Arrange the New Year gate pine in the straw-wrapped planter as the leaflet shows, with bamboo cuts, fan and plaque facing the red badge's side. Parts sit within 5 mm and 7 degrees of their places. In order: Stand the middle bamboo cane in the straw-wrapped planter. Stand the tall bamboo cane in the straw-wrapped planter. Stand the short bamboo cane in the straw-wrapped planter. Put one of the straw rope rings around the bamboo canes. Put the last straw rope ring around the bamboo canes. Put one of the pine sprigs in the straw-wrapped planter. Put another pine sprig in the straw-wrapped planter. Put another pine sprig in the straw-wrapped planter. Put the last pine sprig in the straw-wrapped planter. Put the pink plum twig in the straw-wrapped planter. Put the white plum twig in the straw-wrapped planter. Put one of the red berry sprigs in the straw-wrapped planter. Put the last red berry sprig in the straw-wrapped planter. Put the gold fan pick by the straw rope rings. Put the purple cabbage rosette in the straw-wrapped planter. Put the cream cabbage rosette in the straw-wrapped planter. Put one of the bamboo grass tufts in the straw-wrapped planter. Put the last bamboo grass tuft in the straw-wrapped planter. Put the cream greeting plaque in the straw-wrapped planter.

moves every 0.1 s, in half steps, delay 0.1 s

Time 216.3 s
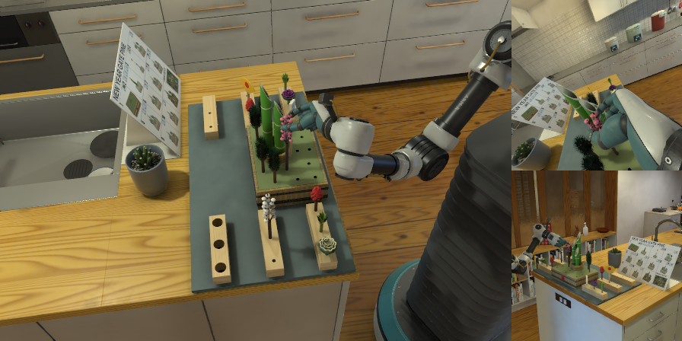C548 R508697471416550523527500596015t515526624i515567625m506545563r490543556l478542551e598724460

hold
R503502498502500499500
R502512496
R502528496
R503538498
R503534498
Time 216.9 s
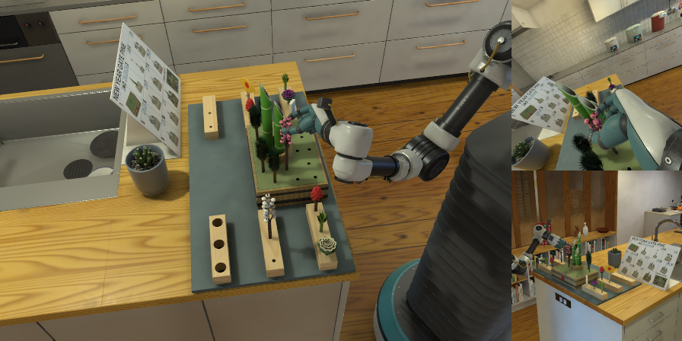C548 R508701470417550523527499596015t515526624i515567625m506545563r490543556l478542551e599725460

R504522499t501510498i501490498
R503508500t500504499i500497499
Rt500499500i500501500
R502498499t500497500i500503500
Rt500495500i500505500
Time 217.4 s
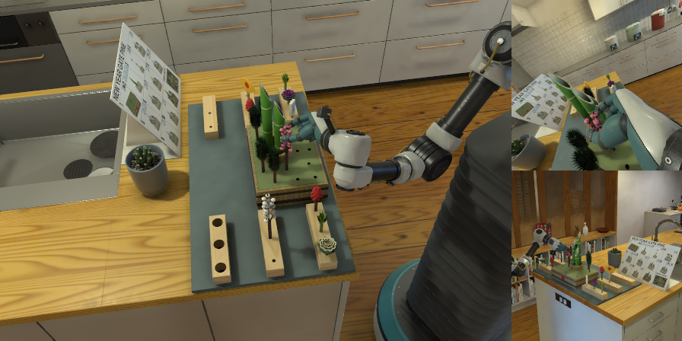C548 R508706470417550523527499596016t515525624i515568625m506545563r490543556l478542551e601727462

Rt500494500i500505500m500499505r500500503l501498502
Rt500496500m500498507r500499504l500499503
Rm500499508r500498507l500499504
Rm500500506r500499504l500499503
R504496499m500500504r500500504l501497504
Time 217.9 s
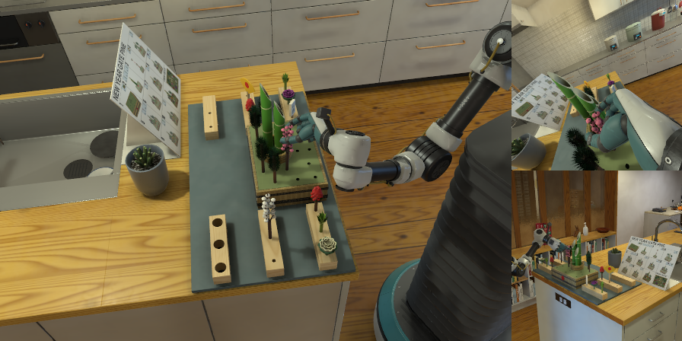C548 R508706470417550523527499596024t515519624i515574625m506543569r490541560l478541554e601727462

Rt500501500m500500503r500500502l501498503
Rr500500502l501499504
Rr500500502l500500502
Rr500500502
R504482499t500497500i500503500
R503456500r500499501
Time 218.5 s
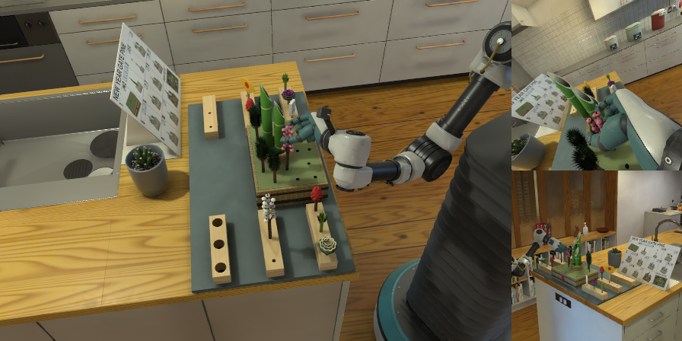C548 R508706470417550523527499596024t515520624i515574625m506543574r490541565l479538559e601727462

R502442499500498497500l500501500
R502448496499496496500
R500460490498490491500
R497464480495482484500
R493464470495476476500
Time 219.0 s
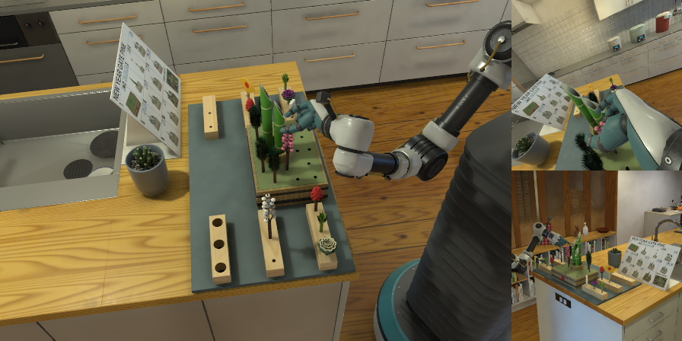C548 R508696469418554519522499598028t515517624i515577625m506543574r490540566l478539559e597723459

R490466460495474474500
R489474451498472474500
R487480445500472473500
R486484443500472473500
R483488443500472473500
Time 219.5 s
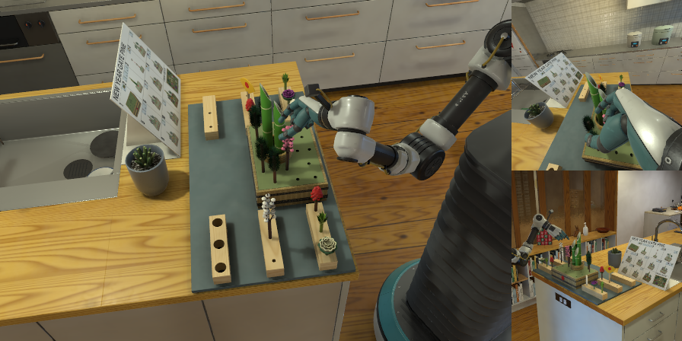C548 R504691457431572500499499600028t515517624i515577625m506543574r490540566l478539559e591714452

R485494442501472472500
R483498440504472472500
R485502442505472474500
R485504442505472474500
R486508443507472475500
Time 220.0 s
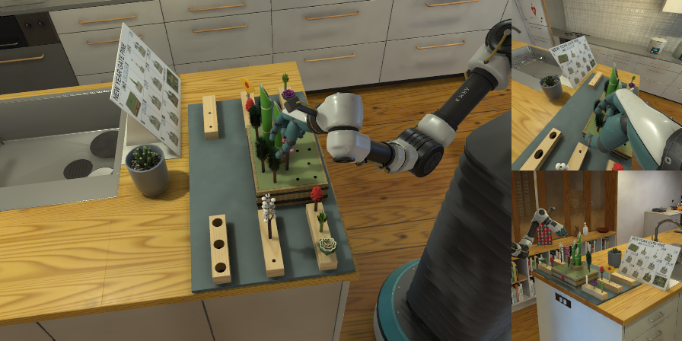C548 R500691442452587488475499597028t515517624i515577625m506543574r490540566l478539559e586704446

R484510445508472474500
R486514448509472476500
R486514451512472476500
R487518452512472476500
R487520455512472476500
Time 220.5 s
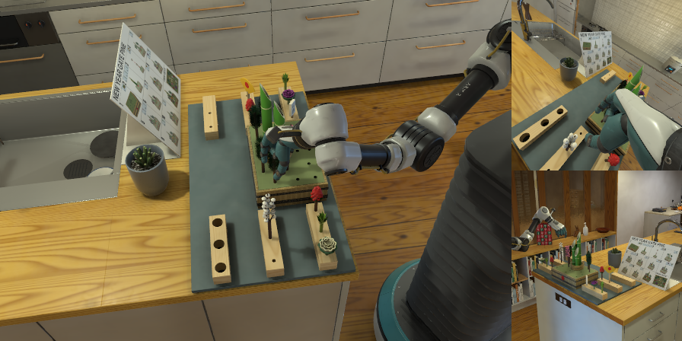C548 R497696429476596487452499588028t515517624i515577625m506543574r490540566l478539559e583693441

R488524459513472478500
R490526466516472478500
R493526470516476481500
R496524478514480485500
R501518487510486490500
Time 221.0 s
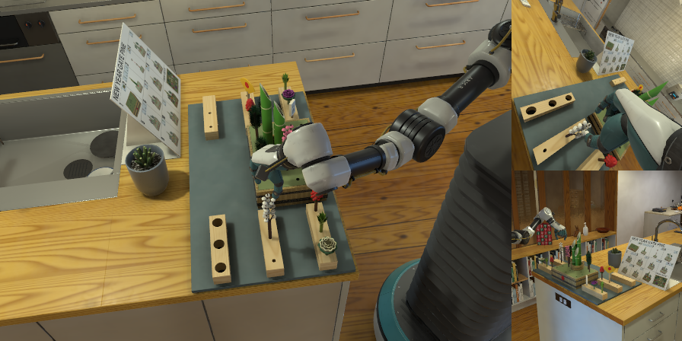C548 R494703420497600497434500575028t515517624i515577625m506543574r490540566l478539559e580682438

R502508496
R503500498500498500500
hold
hold
R503508500
R503522500
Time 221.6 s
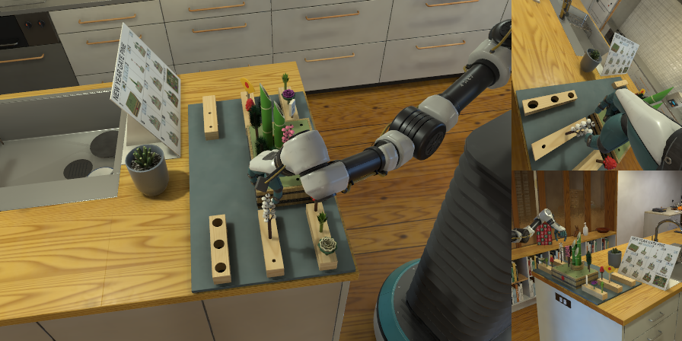C548 R494705419500600500430500572028t515517624i515577625m506543574r490540566l478539559e580680438

R504530499
R504528499
R504524499
R504520499
hold
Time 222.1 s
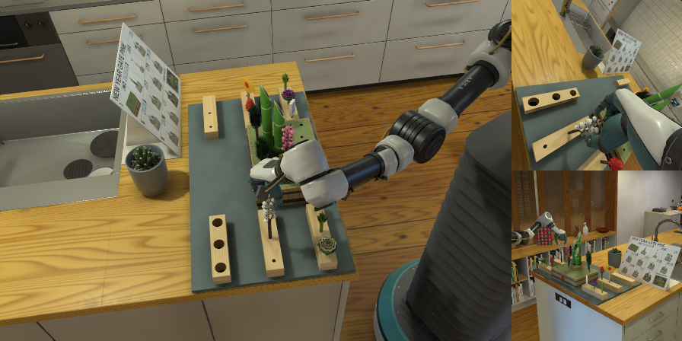C548 R494712419500600500430500572028t515517624i515577625m506543574r490540566l478539559e580683438

R503500500
hold
Rt500513500i500488500
R504496499
Rt500512500i500488500
Rt500502499i500498499
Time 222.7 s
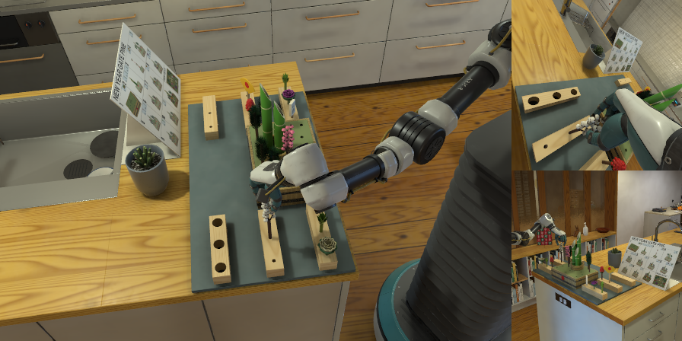C548 R494714419500600500430500572016t515525625i515569626m506543574r490540566l478539559e581684438

Rt501506498i501493498m500500498r500500498l501500499
Rt501512496i502488496m500500497r500500497l501500497
Rt501513496i502487496
Rt501514496i502486496m500500497r500500497
Rm500500497r500500497l501500498
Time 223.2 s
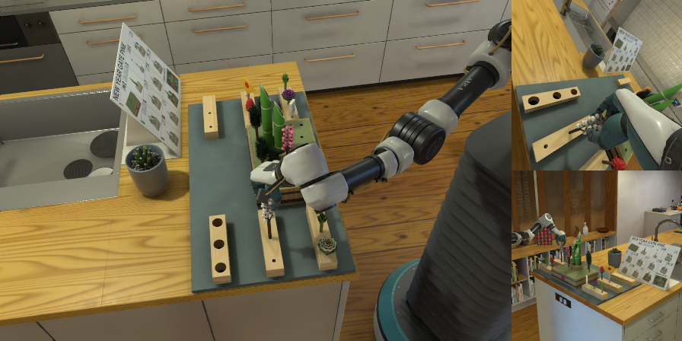C548 R494714419500600500430500572014t515526624i515567625m507543571r490540563l479539557e581684438

Rm500500497l501501498
Rt501514497m500500497r500500497l500500498
R504492499m500500497r500500497l500500498
R504468499
R503444500m500500497r500501497l500501498
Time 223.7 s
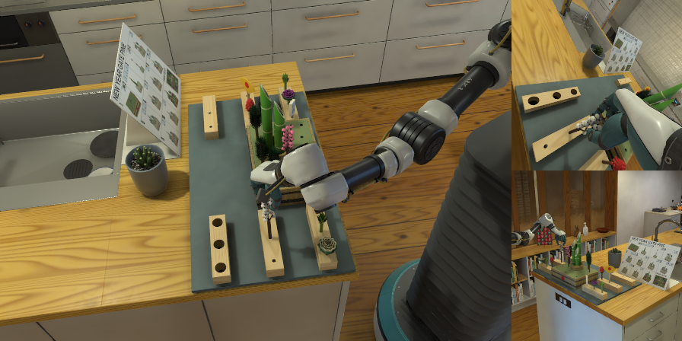C548 R494713419500600500430500572014t515526624i516567625m507544567r490540559l479540554e581684438

R503428500
R504430502
R501440504500498500500m500501498r499501499l500501499
R495452514500496500500
R483448537500492500500
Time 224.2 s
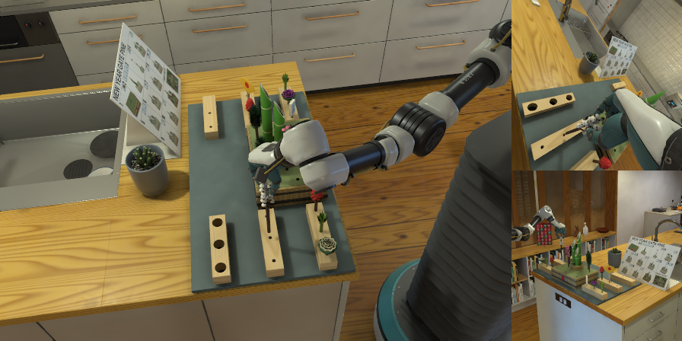C548 R493698420500600500430500571014t515526624i515567625m507544564r490541557l478541552e579677438

R470434564500488500500r500502499
R463430582500484500500
R462432590500482500500
R464438596501482502500
R467444597501482502500
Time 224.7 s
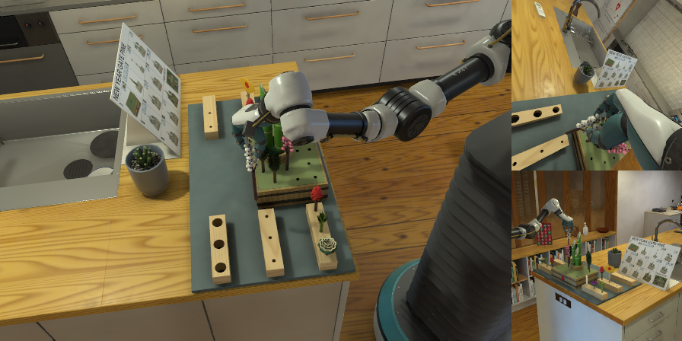C548 R485684438501600500421501562015t515526624i515567625m507545563r490543556l478541551e572672446

R471446599501482502500
R472448600500484500500
R477454604500484500500
R479456607498484501500
R483460609500484503500
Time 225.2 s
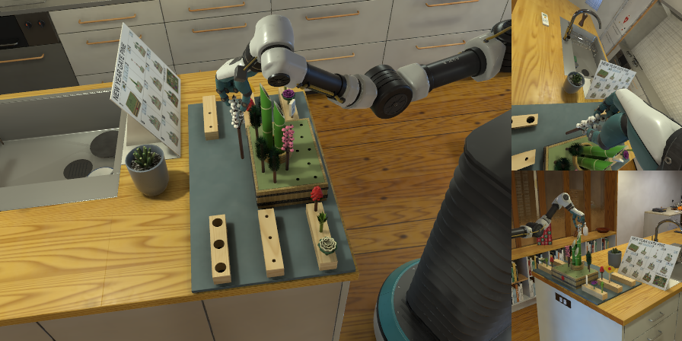C548 R477672463501600500413500549015t515526624i516567625m507545563r490543556l478541551e565668460

R487462611501486502500
R495468611500486500500
R501468613500486500500
R509474613500488500500
R517480614501488502500
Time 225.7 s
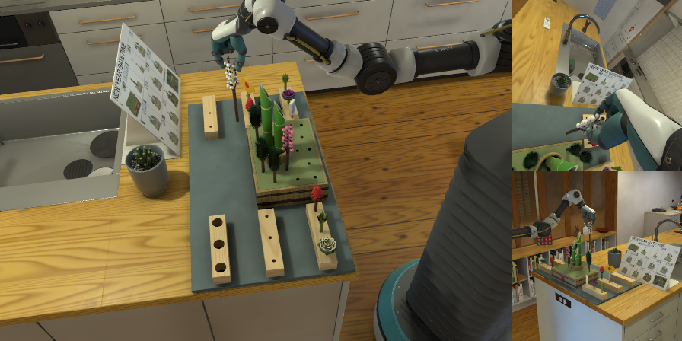C548 R474664492500600500407500538015t515526624i515567625m507545563r490543556l478541551e560664478

R527488611501490502500
R539496608500490500500
R554508600500492500500
R568518586500492500500
R574526557500494500500
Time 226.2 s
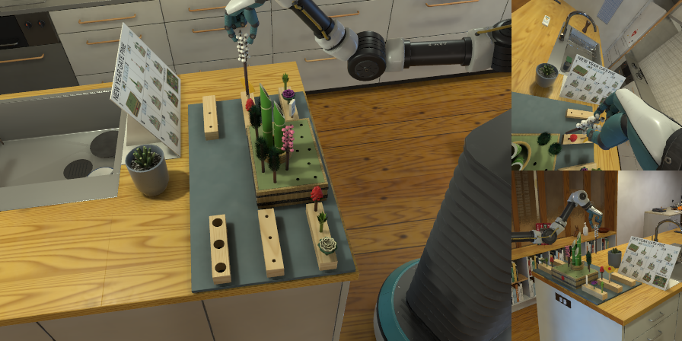C548 R482664519500600500405500530015t515526624i515567625m507545563r490543556l478541551e561670499

R573528525498494501500
R572536489499494498500
R568542460499492498500
R555550430499488498500
R539556412499486498500
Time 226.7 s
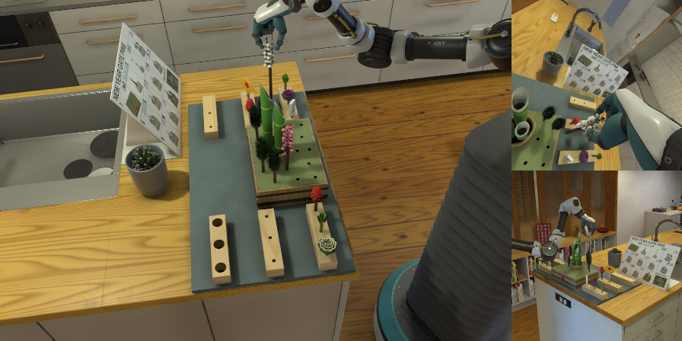C548 R499674520499600501403499524015t515526624i515567625m507545563r490543556l478541551e574684529

R518560417496486498500
R503562433496488498500
R496554461
R499544481
R501522494
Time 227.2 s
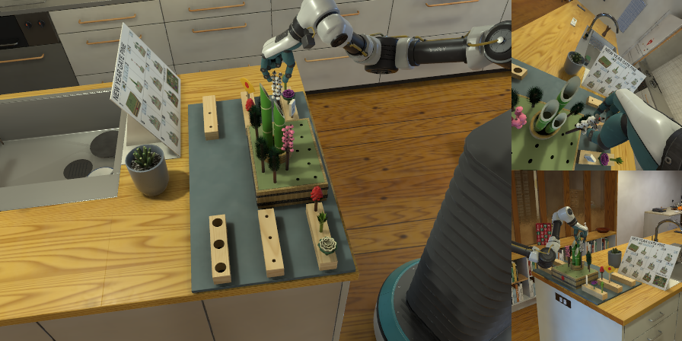C548 R502689504500600500401500515015t515526624i515567625m507545563r490543556l478541551e579692532

hold
hold
hold
hold
hold
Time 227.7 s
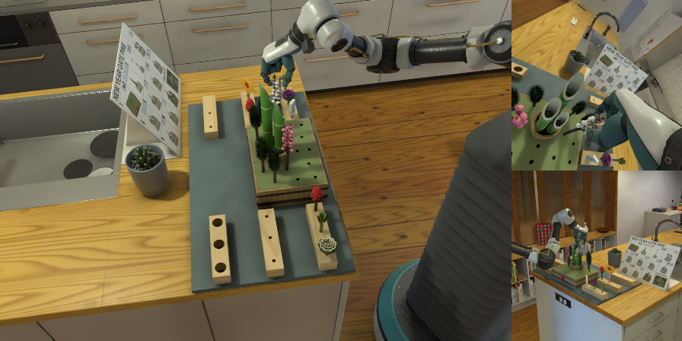C548 R502691504500600500401500515015t515526624i515567625m507545563r490543556l478541551e581693533

hold
R500496497
hold
hold
hold
R505510496500498500500
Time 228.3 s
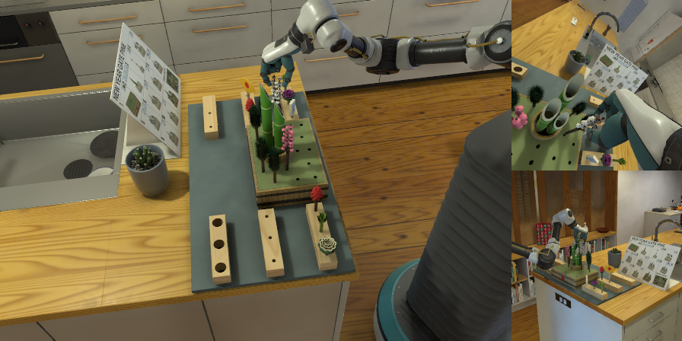C548 R502691504500600500401500515015t515526624i515567625m507545563r490543556l478541551e580694533

R508522497
R507522500
R504512499
R503506498
R502504496
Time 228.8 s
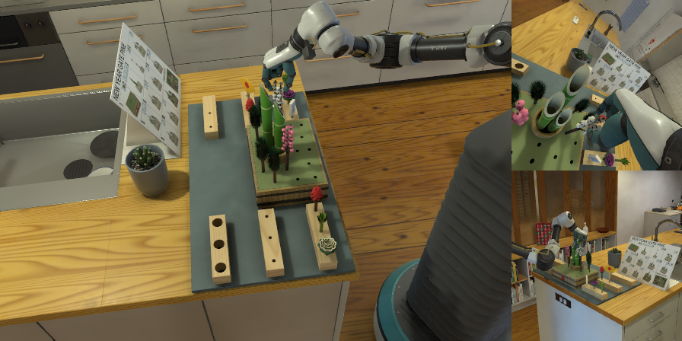C548 R503696504500600500401500514015t515526624i515567625m507545563r490543556l478541551e583693537

hold
hold
hold
R502504496
R502512496
R502528496
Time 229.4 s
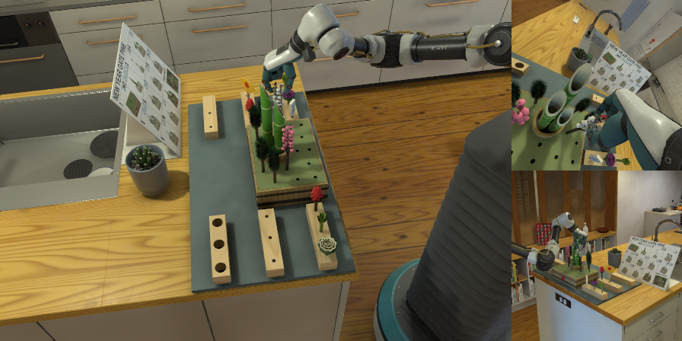C548 R503697504500600500401500514015t515526624i515567625m507545563r490543556l478541551e584693538

R503538498
R503536498
R502522499t501511497i501490498
R500508497t500504499i500497499
Rt500499500i500501500
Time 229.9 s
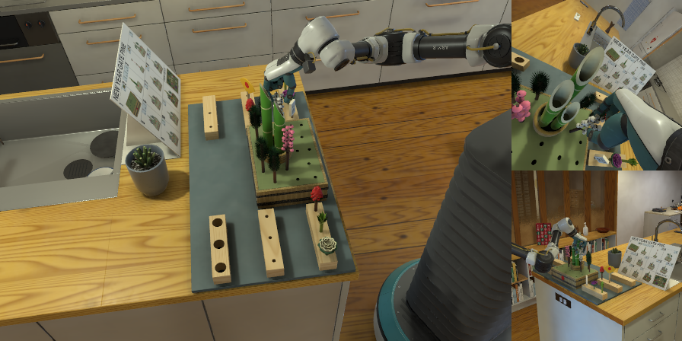C548 R503705504500600500401500514015t515526624i515568625m507545563r490543556l478541551e588693541

R502498496t500497500i500503500
Rt500495500i500504500
hold
Rt500497500m500499503r500499502l500499502
Rt500498500i500501500m500499506r500497503l500499504
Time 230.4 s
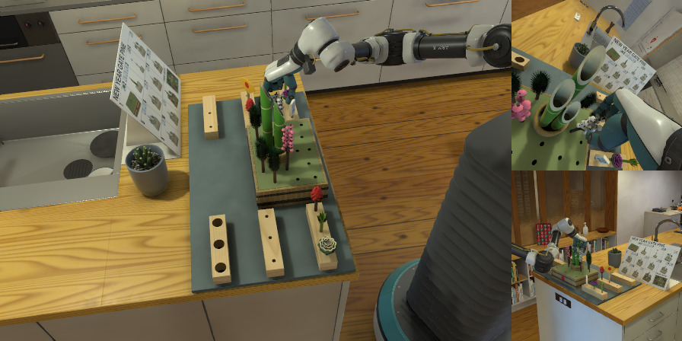C548 R503705504500600500401500514022t515521624i515572625m507544563r490543556l478541551e588693542

Ri500501500r500498506l500499503
Rm500500506r500499504l501499505
Rm500500506r500500503
Rr500500502l501499504
Rr500500502l500500502
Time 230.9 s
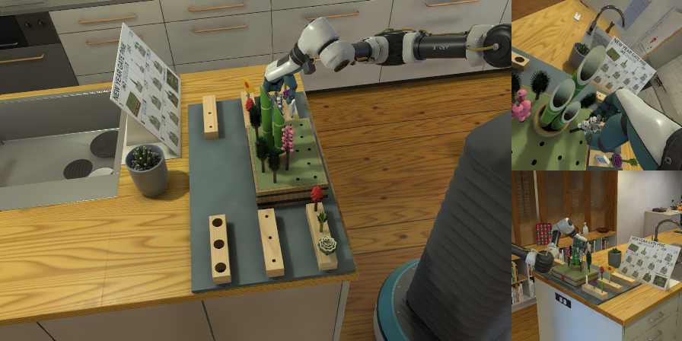C548 R503705504500600500401500514023t515520624i515573625m507543572r490540562l479540557e588693542

Rr500500502
R500482497t500495500i500505500r500500502l500500501
R500454497r500500502
R502440496r500500502
R504450495
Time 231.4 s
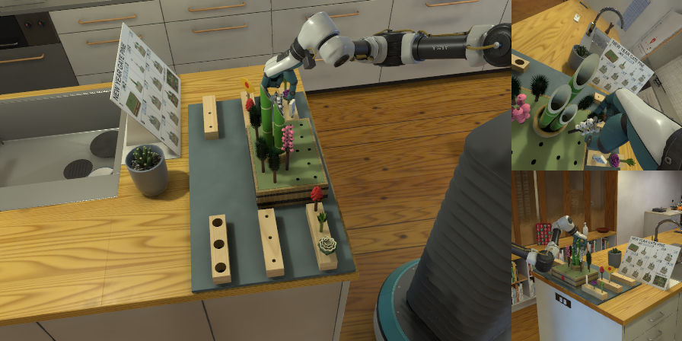C548 R503700504500600500401500514029t515516624i515577625m507543574r490540565l478539559e586693540

R514462485498502501500
R532460469493502500500
R550458446487504502500
R561464425480506503500
R564482408474508505500
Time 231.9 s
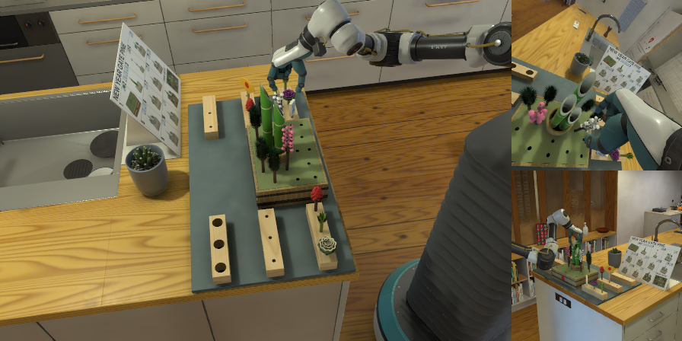C548 R510691496499600493401500516031t515515624i515578625m507543574r490540566l479539560e584691538

R559502402469510505500
R550524399466510505500
R540540399465510506500
R531552400464512509500
R525562402464512509500
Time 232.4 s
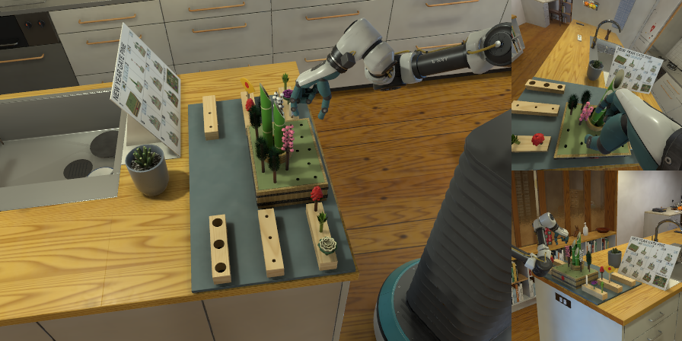C548 R522695471491594467403500525031t515515624i515578625m507543574r490540566l479539560e585705528

R520570409466512510500
R516580414466512510500
R512584422468514511500
R508590427469512513500
R506584441476510511500
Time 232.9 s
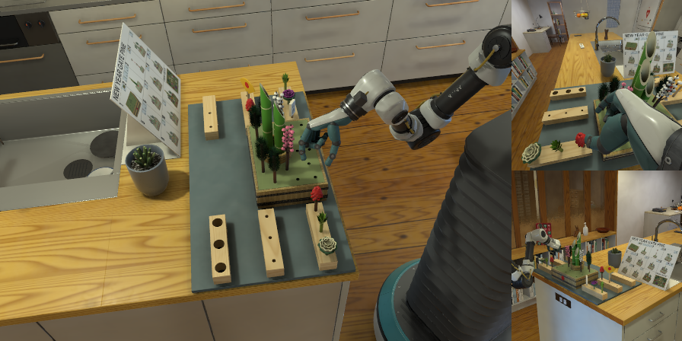C548 R525714449478579442406500535031t515515624i515578625m507543574r490540566l479539560e605733498

R504570462483508507500
R503544480489504506500
R501520492
hold
hold
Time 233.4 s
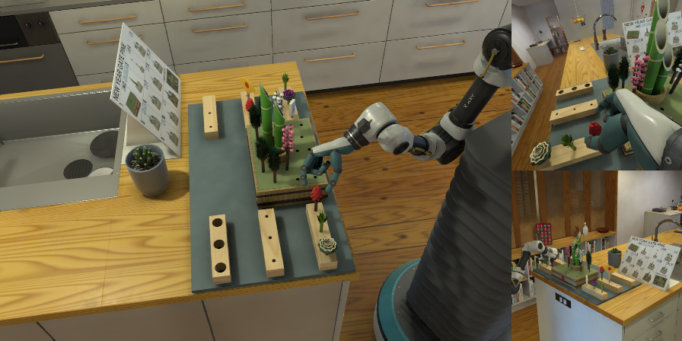C548 R526726442472571435408500539031t515515624i515578625m507543574r490540566l479539560e622740489

hold
R503510498
R503522498
R503530498
R503528498
R502526499
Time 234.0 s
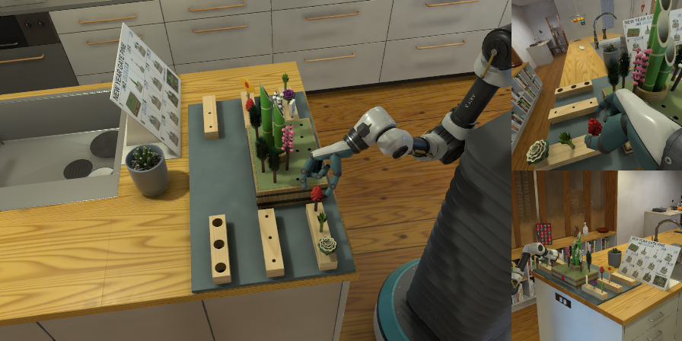C548 R526730442472571435408500539031t515515624i515578625m507543574r490540566l479539560e625741490

R502522499
R502512499
hold
hold
Rt500507500i500494500
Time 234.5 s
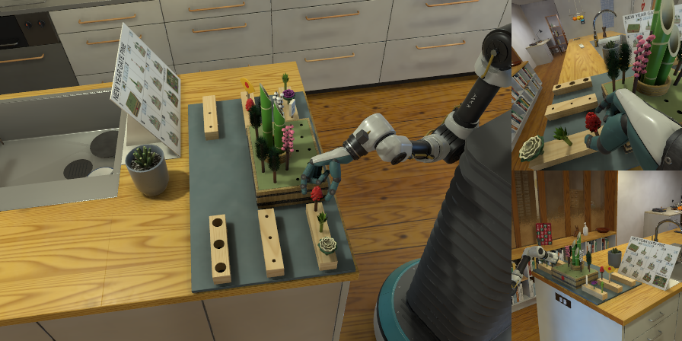C548 R526735442472571435408500539031t515515624i515578625m507543574r490540566l479539560e627741491

Rt500513500i500488500
hold
Rt500501500i500498500
Rt501503499i501498499m500500499r500500499l500500499
Rt501507498i501494498m500500497r500500497l501500497
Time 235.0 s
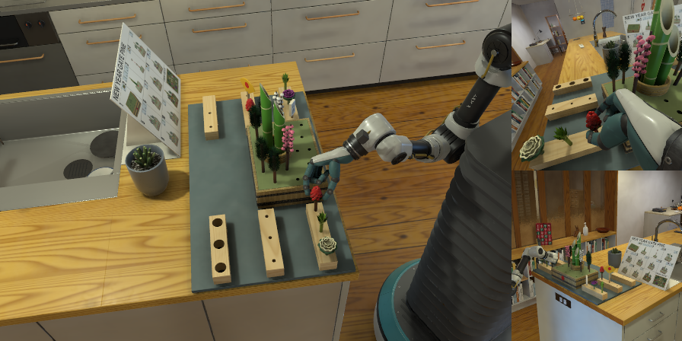C548 R526735442472571435408500539020t515522625i515570625m507543574r490540566l479539560e627741491

Rt501510498i501491498
Rm500500497r500500497
Rt501511498i501491499m500500497r500500497l501500498
Rm500500497l500500498
Rt501512498i501491498m500500497r500500497l500500498
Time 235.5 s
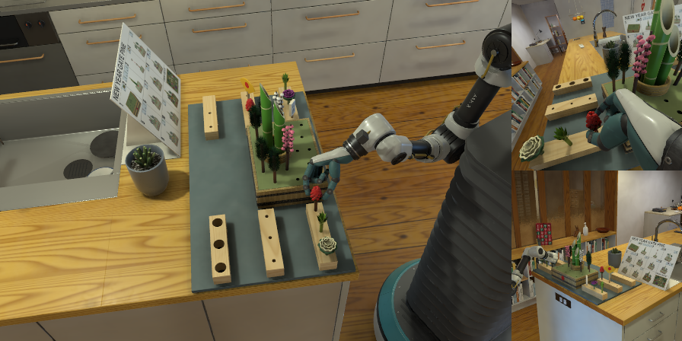C548 R526735442472571435408500539017t515524624i515568625m507543569r490540562l479539556e627741491

Ri501490498m500500497r500500497l500500498
R500482497
R500454497m500500497r500501497l500501498
R500446497t500512497i501489497l500501498
R502466499
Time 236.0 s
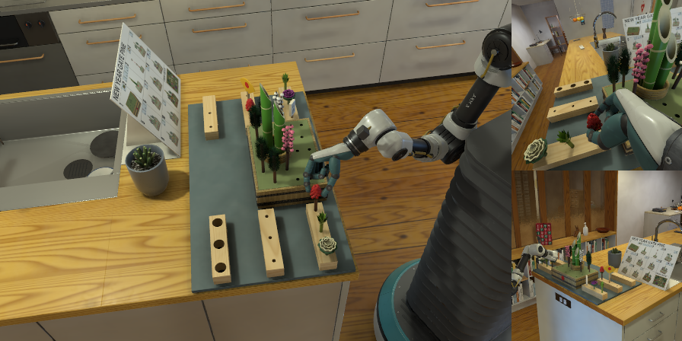C548 R526730442472571435408499539013t515527624i515566625m507544565r490540558l479540553e625741490

Rt500511498i501490498m500501498r499501499l500501499
hold
hold
Rm500501500r500501499l500501499
hold
hold
R503500498
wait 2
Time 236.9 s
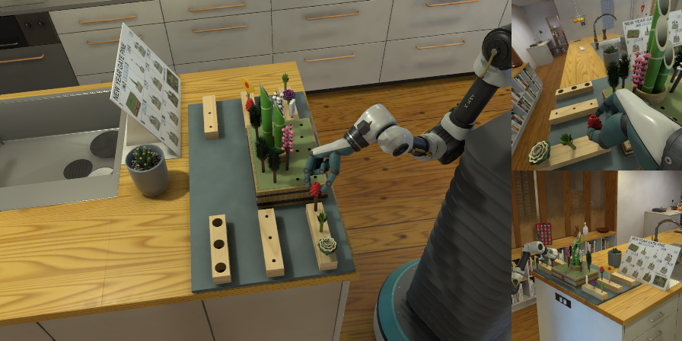C548 R526728442472571435408500539013t515528624i515566625m507545563r490542556l478542551e623741489

hold
R500512497
R500526497t501507498i501492498r500501500
R502522499t500502499i500497499
Rt500499500i500501500r500499500
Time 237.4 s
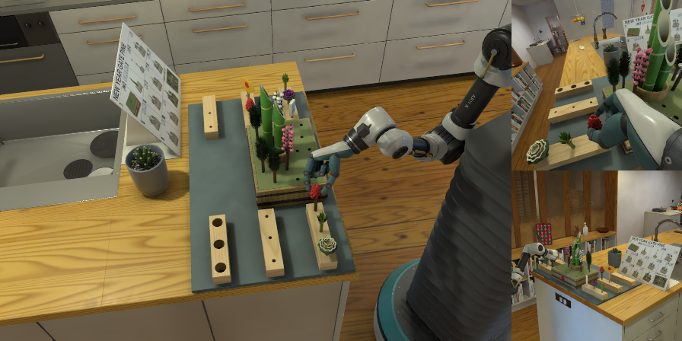C548 R526731442472571435408500539013t515528624i515566625m507545563r490542556l478542551e625741489

Rt500498500i500504500r500499500
Rt500496500i500506500
Rt500488500i500512500m500499505r500499504l500498504
Ri500509500m500499506l500499503
Rt500493500m499500506r500499507l501498506
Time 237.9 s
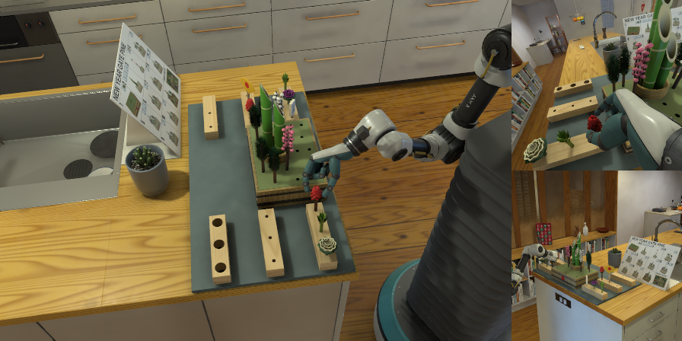C548 R526732442472571435408500539022t515522624i515573625m507545564r490542557l478542551e626741490

Rm499500506
Rm500499505r500500504l500500503
R503500498m500499504r500500502l500500502
R503510498r500500502l500500502
R502522499m500500501r500500502l501499502
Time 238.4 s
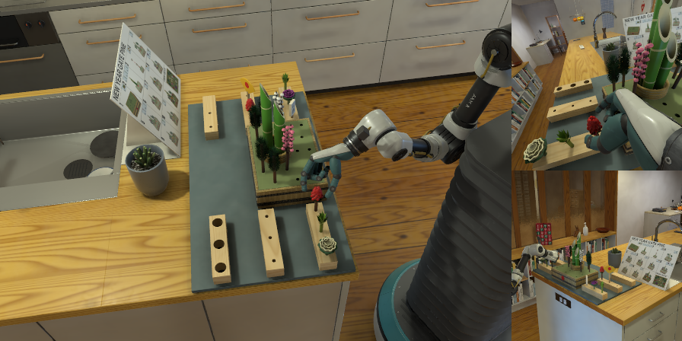C548 R526732442472571435408500539031t515515624i515578625m506543573r490541564l478540557e626741490

R502518499
hold
hold
Rt500506500i500494500
Rt500512500i500488500
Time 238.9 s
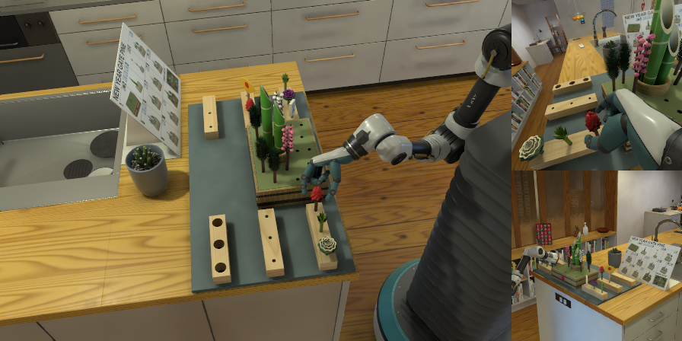C548 R526735442472571435408500539031t515515624i515578625m506543574r490541566l479539559e628741491

Rt500512500i500488500
Rt500507500
Rt501502499i501497499
R500498497t501507498i502493498m500500497r500500497l500500498
Rt501510497i502490497
Rm500500497l501500497
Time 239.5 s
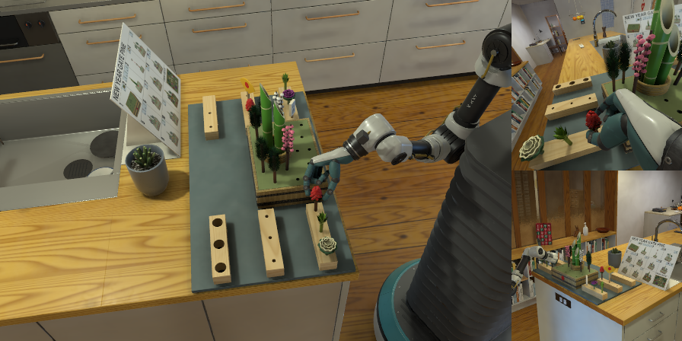C548 R526735442472571435408500539018t515523624i515569625m506543574r490541565l479539559e627741490

Rt501511498i501490498m500500497r500500497l501501497
Rm500500497
Rm500500497r500500497l500500498
Rm500500497r500500497l500500498
R502482499
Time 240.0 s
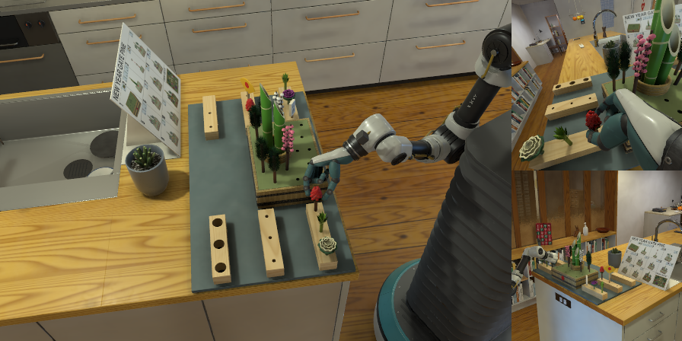C548 R526735442472571435408500539017t515524624i516568625m506544568r490540561l479540555e627741490

R502454499m500500497r500501497l500501498
R502446499
R500466497
Rm500501498r499501498l500501499
hold
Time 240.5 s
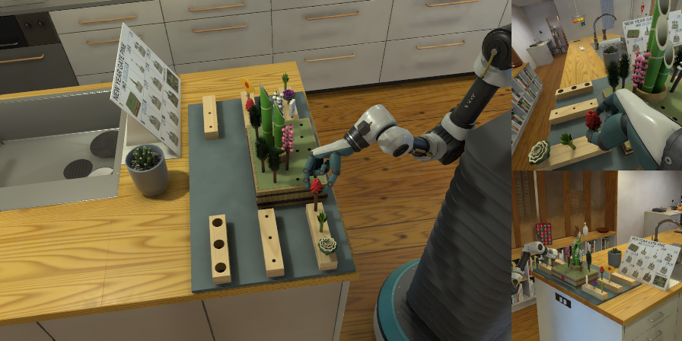C548 R526728442472571435408499539017t515524624i516568625m507544565r490541557l479541552e624741489

hold
R502472499
R502450499
R502456499
R503482498
